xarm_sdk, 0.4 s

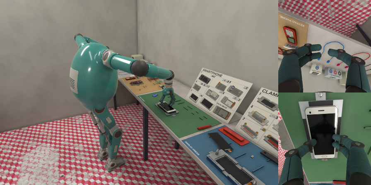R 276 -540 39, 0 0 -100, 97 -25 0, 42, tips 0 -31 145, 12 28 146, -12 28 146. L 387 384 116, 37 -9 -92, -5 99 -12, 14, tips 0 16 129, 12 -15 131, -12 -15 131. Base. Camera -536 -1233 626, 56 71 -42, 78 -62 -2
right.set_servo_cartesian([276.0, -539.8, 38.5, 179.8, 0.0, 75.4])
right.set_gripper_position(282)
right.move_thumb(0.0, -30.5, 145.0)
right.move_index(11.5, 28.5, 145.9)
right.move_middle(-11.5, 28.4, 146.0)
left.set_servo_cartesian([386.7, 383.9, 115.9, -172.7, 21.5, -174.6])
left.set_gripper_position(97)
left.move_thumb(0.0, 16.4, 129.5)
left.move_index(11.5, -15.1, 130.7)
left.move_middle(-11.5, -15.1, 130.8)
base.move(0.0, 0.0, 0.0)

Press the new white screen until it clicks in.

right.set_servo_cartesian([272.7, -536.7, 59.1, 178.7, -0.4, 75.4])
right.set_gripper_position(291)
right.move_thumb(0.0, -30.1, 145.8)
right.move_index(11.5, 29.8, 146.6)
right.move_middle(-11.5, 29.9, 146.6)
left.set_servo_cartesian([387.5, 383.0, 116.8, -172.8, 21.6, -174.7])
left.set_gripper_position(369)
left.move_thumb(0.0, 36.7, 133.8)
left.move_index(11.5, -35.8, 135.7)
left.move_middle(-11.5, -35.8, 135.8)
base.move(0.1, -0.1, 0.0)
